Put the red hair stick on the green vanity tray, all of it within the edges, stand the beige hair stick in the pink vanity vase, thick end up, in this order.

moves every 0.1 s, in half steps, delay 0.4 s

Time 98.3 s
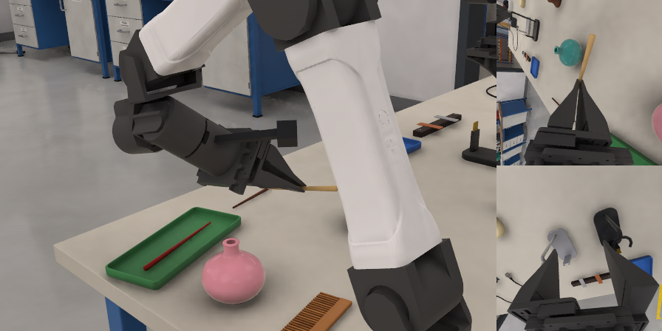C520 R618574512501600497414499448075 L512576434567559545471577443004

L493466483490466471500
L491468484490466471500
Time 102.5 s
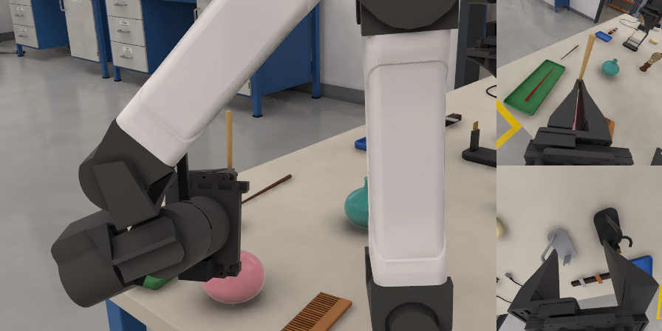C520 R618574512501600497414499448075 L490563412521531593597501478004

L500548493497500499500
L503548493
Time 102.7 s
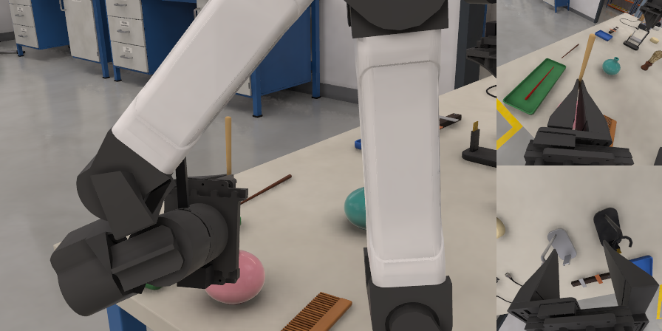C520 R618574512501600497414499448075 L490565412521531593597501478004

L503544493
L503542493
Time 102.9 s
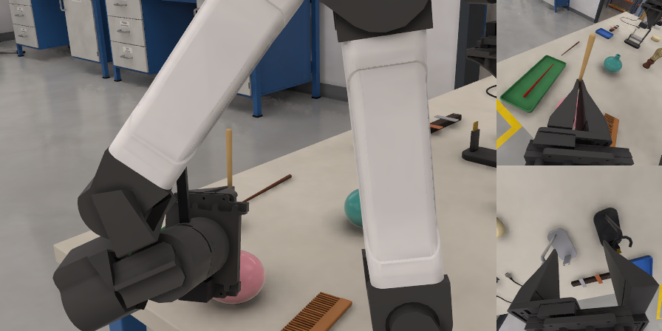C520 R618574512501600497414499448075 L490568412521530593597501478004

L501530494
hold
